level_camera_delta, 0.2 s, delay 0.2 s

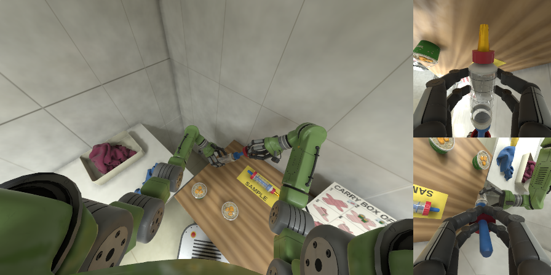R 221 588 350, -62 77 14, -72 -64 27, 0, tips 19 -4 146, 18 9 146, -18 17 147, -18 -13 146. L 96 753 393, 70 62 -35, 35 14 93, 40, tips 19 29 146, 18 -27 146, -18 -28 145, -18 29 146. Base. Camera 881, 0 80 61, 100 0 0

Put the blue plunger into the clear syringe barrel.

R500500500t500503499i500497498m500495499r500505498 L500501501500500500485t500479493i499529489m499528490r499470489 B500500500
